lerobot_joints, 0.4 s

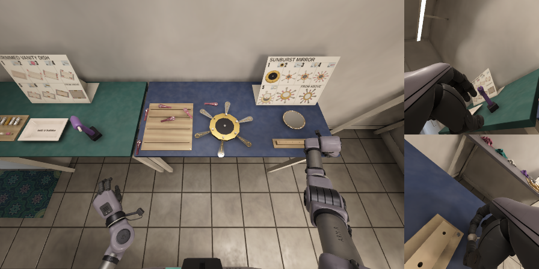R joints 27 33 39 -7 -57 77, 466 -700 -2, 3 1 -100, 7 -100 0, 2, tips 15 33 108, 22 57 110, 5 44 66, -11 40 58, -27 38 53. L joints -55 24 117 -96 -52 125, 261 400 144, 63 44 -64, -53 -37 -77, 34, tips 15 -22 125, 23 -72 125, 5 -72 125, -11 -40 66, -27 -38 59. Torso joints 634. Base. Head 0 66. Camera 220 0 786, 41 0 -91, 0 -100 0
{"right_j1.pos": 26.9, "right_j2.pos": 32.7, "right_j3.pos": 39.0, "right_j4.pos": -6.8, "right_j5.pos": -56.7, "right_j6.pos": 76.7, "right_grip.pos": 2, "right_thumb_x.pos": 15.2, "right_thumb_y.pos": 33.3, "right_thumb_z.pos": 107.9, "right_index_x.pos": 21.8, "right_index_y.pos": 57.4, "right_index_z.pos": 109.6, "right_middle_x.pos": 5.0, "right_middle_y.pos": 43.9, "right_middle_z.pos": 65.9, "right_ring_x.pos": -11.5, "right_ring_y.pos": 40.4, "right_ring_z.pos": 58.5, "right_little_x.pos": -27.3, "right_little_y.pos": 38.3, "right_little_z.pos": 53.3, "left_j1.pos": -54.8, "left_j2.pos": 23.8, "left_j3.pos": 117.3, "left_j4.pos": -95.6, "left_j5.pos": -52.0, "left_j6.pos": 125.0, "left_grip.pos": 36, "left_thumb_x.pos": 15.0, "left_thumb_y.pos": -22.2, "left_thumb_z.pos": 124.6, "left_index_x.pos": 22.7, "left_index_y.pos": -71.8, "left_index_z.pos": 125.5, "left_middle_x.pos": 5.0, "left_middle_y.pos": -71.5, "left_middle_z.pos": 125.2, "left_ring_x.pos": -11.3, "left_ring_y.pos": -39.7, "left_ring_z.pos": 65.8, "left_little_x.pos": -27.1, "left_little_y.pos": -37.7, "left_little_z.pos": 59.0, "t1.pos": 634.2, "forward.pos": 0.0, "left.pos": 0.0, "turn_left.pos": 0.0, "pan.pos": 0.1, "tilt.pos": 65.9}

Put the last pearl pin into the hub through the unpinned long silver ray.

{"right_j1.pos": 22.3, "right_j2.pos": 36.2, "right_j3.pos": 53.5, "right_j4.pos": -1.7, "right_j5.pos": -67.4, "right_j6.pos": 75.2, "right_grip.pos": 0, "right_thumb_x.pos": 16.1, "right_thumb_y.pos": 38.3, "right_thumb_z.pos": 106.1, "right_index_x.pos": 21.8, "right_index_y.pos": 52.5, "right_index_z.pos": 107.5, "right_middle_x.pos": 5.0, "right_middle_y.pos": 44.9, "right_middle_z.pos": 62.9, "right_ring_x.pos": -11.4, "right_ring_y.pos": 41.1, "right_ring_z.pos": 57.2, "right_little_x.pos": -27.2, "right_little_y.pos": 38.8, "right_little_z.pos": 51.9, "left_j1.pos": -54.8, "left_j2.pos": 23.9, "left_j3.pos": 117.3, "left_j4.pos": -95.6, "left_j5.pos": -52.0, "left_j6.pos": 125.0, "left_grip.pos": 36, "left_thumb_x.pos": 15.1, "left_thumb_y.pos": -21.7, "left_thumb_z.pos": 124.7, "left_index_x.pos": 23.1, "left_index_y.pos": -71.8, "left_index_z.pos": 125.5, "left_middle_x.pos": 5.0, "left_middle_y.pos": -71.5, "left_middle_z.pos": 125.1, "left_ring_x.pos": -11.4, "left_ring_y.pos": -39.7, "left_ring_z.pos": 65.8, "left_little_x.pos": -27.4, "left_little_y.pos": -38.0, "left_little_z.pos": 58.4, "t1.pos": 634.3, "forward.pos": 0.0, "left.pos": 0.1, "turn_left.pos": 0.0, "pan.pos": 0.0, "tilt.pos": 65.9}
